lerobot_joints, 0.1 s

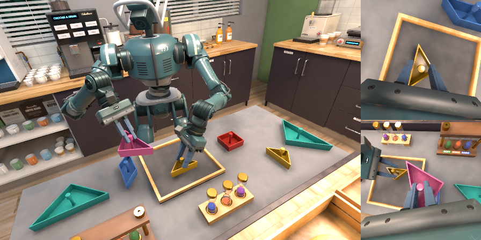R joints 61 31 -41 99 -121 91 12, 569 -131 187, 46 32 -83, 58 -82 0, 15. L joints 56 13 -43 70 -120 84 -35, 587 32 54, 15 -46 -88, -95 -31 0, 38. Torso joints 360. Base. Camera 1091 -29 561, -83 12 -54, 19 98 -8
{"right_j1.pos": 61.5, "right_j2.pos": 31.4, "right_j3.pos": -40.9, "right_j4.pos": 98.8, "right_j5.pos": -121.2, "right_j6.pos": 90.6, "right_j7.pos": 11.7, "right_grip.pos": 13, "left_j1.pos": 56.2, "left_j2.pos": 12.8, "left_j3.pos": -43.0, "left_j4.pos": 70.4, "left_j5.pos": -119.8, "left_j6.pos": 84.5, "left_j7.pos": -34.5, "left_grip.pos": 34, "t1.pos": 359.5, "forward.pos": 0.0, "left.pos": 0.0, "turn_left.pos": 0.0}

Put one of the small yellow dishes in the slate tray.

{"right_j1.pos": 61.5, "right_j2.pos": 31.4, "right_j3.pos": -40.9, "right_j4.pos": 98.9, "right_j5.pos": -121.2, "right_j6.pos": 90.6, "right_j7.pos": 11.7, "right_grip.pos": 0, "left_j1.pos": 56.2, "left_j2.pos": 12.8, "left_j3.pos": -43.0, "left_j4.pos": 70.5, "left_j5.pos": -119.8, "left_j6.pos": 84.5, "left_j7.pos": -34.5, "left_grip.pos": 37, "t1.pos": 359.5, "forward.pos": -0.1, "left.pos": 0.1, "turn_left.pos": 0.0}
